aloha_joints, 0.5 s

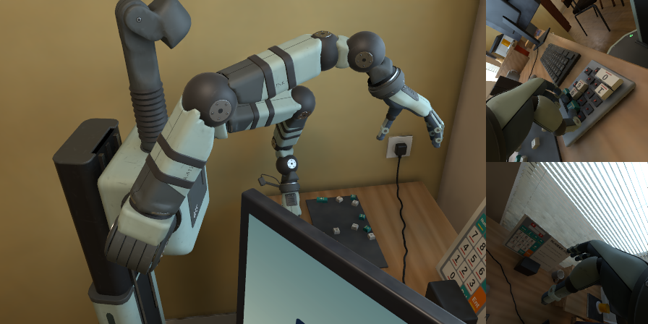R joints 155 -15 32 59 39 -54 -4, 562 15 564, 0 0 -100, 100 0 0, 81, tips 13 -10 103, 18 89 104, 3 90 105, -11 90 102. L joints 95 26 -33 102 -66 -6 -109, 306 325 28, 1 0 -100, -24 97 0, 10, tips 15 -23 91, 15 -53 92, 6 -37 55, -8 -35 49. Torso joints 736. Base. Camera 402 -822 1065, -16 81 -56, 99 16 -6
[1.657, 0.460, -0.582, 1.783, -1.160, -0.104, -1.907, 0.12, 0.015, -0.023, 0.091, 0.015, -0.053, 0.092, 0.006, -0.037, 0.055, -0.008, -0.035, 0.049, 2.713, -0.260, 0.565, 1.037, 0.674, -0.939, -0.073, 1.00, 0.013, -0.010, 0.103, 0.018, 0.089, 0.104, 0.003, 0.090, 0.105, -0.011, 0.090, 0.102, 0.736, 0.000, 0.000, 0.000]

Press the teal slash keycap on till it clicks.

[1.666, 0.458, -0.589, 1.789, -1.162, -0.109, -1.908, 0.00, 0.015, -0.029, 0.091, 0.016, -0.043, 0.092, 0.006, -0.037, 0.062, -0.008, -0.034, 0.055, 2.713, -0.260, 0.565, 1.036, 0.674, -0.940, -0.073, 1.00, 0.013, -0.010, 0.103, 0.018, 0.089, 0.104, 0.003, 0.090, 0.105, -0.011, 0.090, 0.102, 0.736, 0.000, 0.000, 0.000]
